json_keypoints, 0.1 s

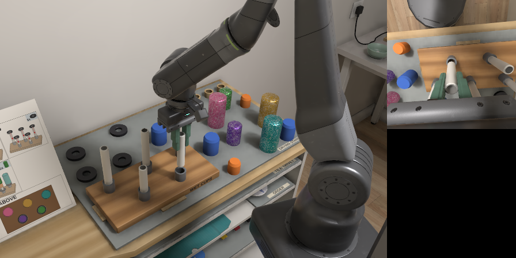R 366 250 160, 0 0 -100, -35 94 0, 20. Base. Camera -401 497 839, 74 -27 -62, -32 -95 3
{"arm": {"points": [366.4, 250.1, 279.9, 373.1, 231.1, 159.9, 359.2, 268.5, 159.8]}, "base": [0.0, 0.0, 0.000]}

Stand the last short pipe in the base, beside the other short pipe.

{"arm": {"points": [366.2, 249.7, 276.3, 369.6, 239.6, 156.4, 362.3, 259.2, 156.3]}, "base": [0.1, -0.1, 0.000]}
